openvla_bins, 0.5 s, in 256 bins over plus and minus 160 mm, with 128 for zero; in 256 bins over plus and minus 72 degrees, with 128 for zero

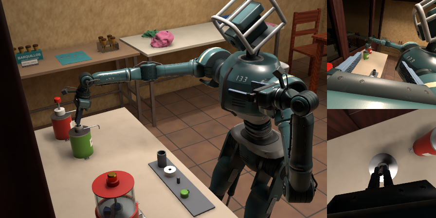R -414 56 1662, -26 92 29, -42 -38 82, 11. L 261 -67 1122, -66 -24 71, 75 -25 61, 110. Base. Camera 1751, -5 -89 -44

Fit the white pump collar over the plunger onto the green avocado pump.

127 123 125 129 128 128 65 128 128 128 128 128 128 255 128 128 128
